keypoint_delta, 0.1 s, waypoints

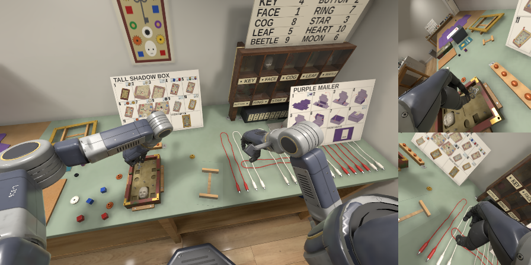R 181 475 332, 0 100 0, -31 0 95, 24, tips 15 19 124, 15 74 125, 7 43 74, -10 40 66, -21 39 59. L -244 546 347, -3 100 -1, 99 3 13, 0, tips 15 -39 124, 16 -54 126, 6 -45 65, -10 -41 57, -22 -41 52. Base. Camera 619, 0 74 68, 100 0 0

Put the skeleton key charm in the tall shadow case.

R500500500502500496499500504t500500500i500499500m500500500r500500500l500500500 L517527490503500500504501499t501491497i501509497m500500500r500501501l501501501 B501500500
